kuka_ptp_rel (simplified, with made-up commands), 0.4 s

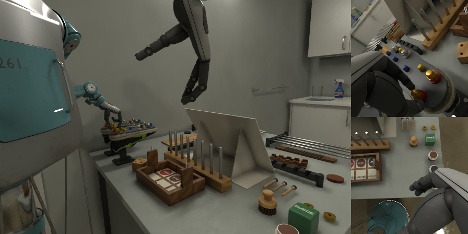R joints 84 18 -70 82 -84 95 -115, 412 -6 423, -72 23 -66, 69 19 -70, 96, tips 15 -12 123, 21 106 124, 4 106 125. L joints -48 3 74 114 69 -65 -38, 28 566 189, 0 0 -100, -90 -44 0, 11, tips 16 -28 124, 16 -65 126, 6 -43 74. Torso joints 477. Base. Camera 482 -394 416, -13 97 -18, 99 13 -4

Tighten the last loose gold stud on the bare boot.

R: PTP_REL {A1 0.05, A2 0.01, A3 0.03, A4 0.01, A5 0.04, A6 0.05, A7 0.02}
L: PTP_REL {A1 4.06, A2 -5.81, A3 -7.68, A4 13.74, A5 -42.32, A6 -3.51, A7 58.92}
L: GRIP(11.4)
